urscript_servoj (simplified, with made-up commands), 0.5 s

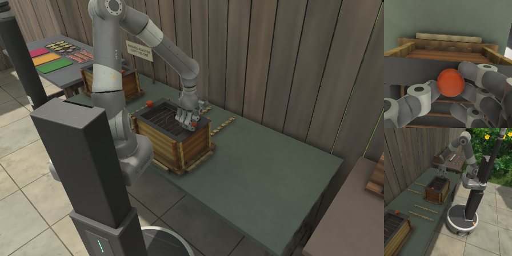R joints -30 25 -54 129 20 47 138, 441 -126 237, 0 0 -100, -95 30 0, 23, tips 0 -21 175, 30 21 178, 0 25 179, -30 15 176. Torso joints 827. Base. Camera -545 -602 1016, 72 35 -59, 41 -91 -4
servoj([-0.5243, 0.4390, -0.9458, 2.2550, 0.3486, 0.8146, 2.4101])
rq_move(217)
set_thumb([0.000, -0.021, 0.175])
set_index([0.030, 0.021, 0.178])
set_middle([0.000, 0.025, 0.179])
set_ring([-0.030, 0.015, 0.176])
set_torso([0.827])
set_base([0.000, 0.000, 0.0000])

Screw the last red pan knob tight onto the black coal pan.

servoj([-0.5047, 0.4248, -0.9275, 2.2607, 0.3343, 0.8022, 2.3478])
rq_move(207)
set_thumb([0.000, -0.025, 0.176])
set_index([0.030, 0.024, 0.178])
set_middle([0.000, 0.028, 0.179])
set_ring([-0.030, 0.018, 0.176])
set_base([0.000, 0.000, -0.0001])
